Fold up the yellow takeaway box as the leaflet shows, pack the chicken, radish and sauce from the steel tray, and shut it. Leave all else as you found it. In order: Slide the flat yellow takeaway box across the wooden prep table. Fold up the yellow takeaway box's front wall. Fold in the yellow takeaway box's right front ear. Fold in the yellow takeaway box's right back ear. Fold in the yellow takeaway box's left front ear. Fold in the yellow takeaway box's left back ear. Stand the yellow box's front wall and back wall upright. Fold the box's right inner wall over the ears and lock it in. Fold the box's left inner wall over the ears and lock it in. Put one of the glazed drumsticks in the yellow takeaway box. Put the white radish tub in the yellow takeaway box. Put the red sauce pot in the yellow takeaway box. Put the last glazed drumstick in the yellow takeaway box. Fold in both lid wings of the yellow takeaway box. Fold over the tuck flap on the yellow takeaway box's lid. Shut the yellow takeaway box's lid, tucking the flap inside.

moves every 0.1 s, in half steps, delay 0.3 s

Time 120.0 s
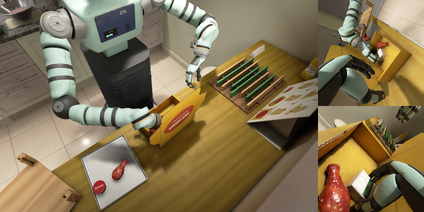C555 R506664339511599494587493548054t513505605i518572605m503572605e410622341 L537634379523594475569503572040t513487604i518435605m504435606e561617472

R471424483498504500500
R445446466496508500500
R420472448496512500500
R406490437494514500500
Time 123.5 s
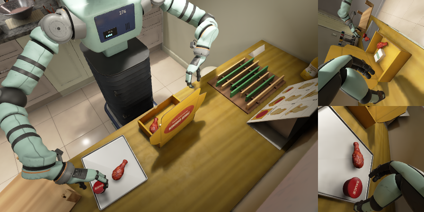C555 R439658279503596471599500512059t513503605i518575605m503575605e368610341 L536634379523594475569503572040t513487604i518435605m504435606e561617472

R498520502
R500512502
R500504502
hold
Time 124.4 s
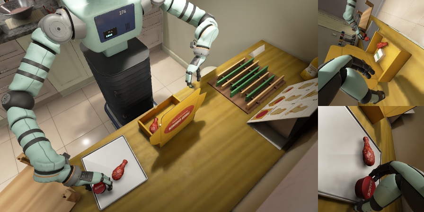C555 R440666279503596471599500512058t513504605i518575605m503575605e370614342 L536634379523594475569503572040t513487604i518435605m504435606e561617472

Rt500504500i500495500m500495500
Rt500504500i500495500m500495500
Rt500504500i500495500m500495500
Rt500499500i500495500m500495500
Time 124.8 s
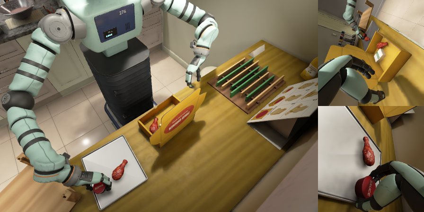C555 R440666279503596471599500512045t513509605i518567605m503568606e370614342 L536634379523594475569503572040t513487604i518435605m504435606e561617472

Rt500499500i500501500m500495500
Rm500494500
Rm500497500
Rt500506500i500496500m500499499
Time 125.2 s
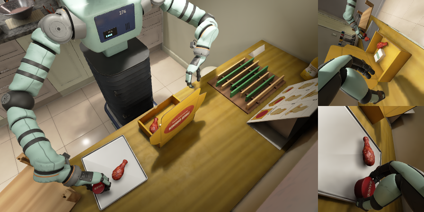C555 R440666279503596471599500512041t513509605i518564605m503562606e370614342 L536634379523594475569503572040t513487604i518435605m504435606e561617472

Rt500512499i499492499m500499499
Rt500515498i499491498m500497498
R500494502i500493499m500495499
R500486502t501509499i500494499
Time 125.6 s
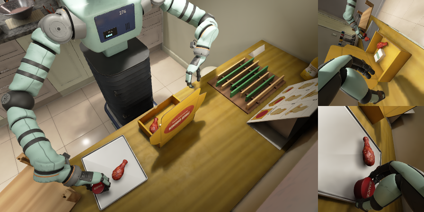C555 R440666279503596471599500512040t513510605i518563605m503561606e370614342 L536634379523594475569503572040t513487604i518435605m504435606e561617472

R500474502
R500450502
R502428506t500509499
R513420518500498500500
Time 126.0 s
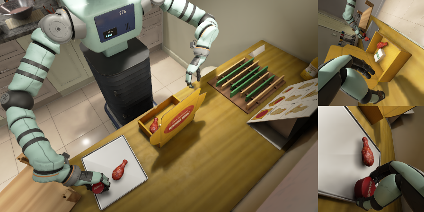C555 R440664279503596471599500512037t513511604i518562605m503561605e369613342 L536634379523594475569503572040t513487604i518435605m504435606e561617472

R527424535500492500500
R550452563500486500500
R569480584502482500500t500511499i500493499
R577494594502480498500t500513499i500492499m500495499
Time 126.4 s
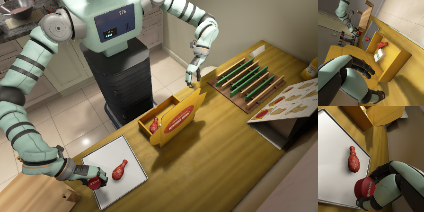C555 R442650281504596471599500513037t513511604i518562605m503561605e367607341 L536634379523594475569502572040t513487604i518435605m504435606e561617472

R581498596500480498500
R581498598500480500500
R581498598502480500500t500513498
R581496598502480498500
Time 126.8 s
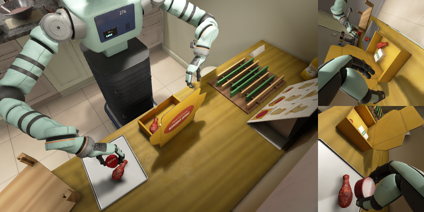C555 R457646300508596472596500527037t513511605i518562605m503561606e368605340 L536634379523594475569502572040t513487604i518435605m504435606e561617472

R579496596500478498500
R579498596500478500500
R579498596500480500500
R579496596500480500500t500511499i499493499
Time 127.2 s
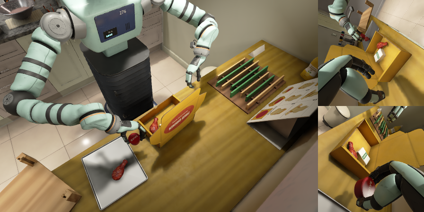C555 R475646321512596473591500541037t513512605i518562605m503561606e377609337 L536634379523594475569502572040t513487604i518435605m504435606e561617472

R579496596502480498500t501513498i499492498m501495498
R577498594502480498500
R571502588500480500500
R552510564500486500500i500493499
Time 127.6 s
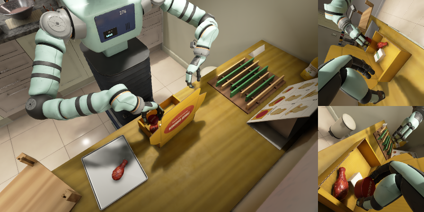C555 R493646342515596475584501555037t512511605i518562605m503561606e394613336 L536634379523594475569502572040t513487604i518435605m504435606e561617472

R529514539500492498500
R511508518500496498500t500511499i500494499m500496499
Rt500509499i500495499
Rm500496499
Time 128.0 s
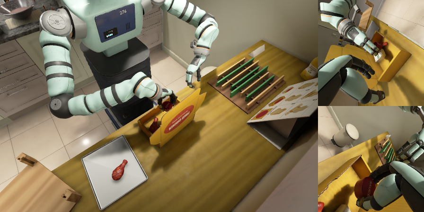C555 R508649359519596477576501565037t513512604i518562605m504561605e413617339 L537634379523594475569503572040t513487604i518435605m504435606e561617472

hold
hold
hold
hold
R496498498
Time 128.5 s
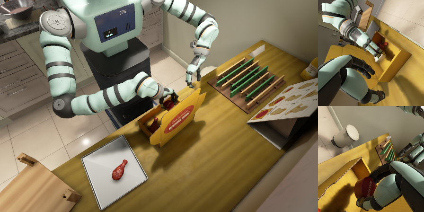C555 R508649360519596478575500566037t513511604i518562605m504561605e413617339 L537634379523594475569503572040t513487604i518435605m504435606e561617472

hold
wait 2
R498510502
R498528502e498524514
R498546500e497534518
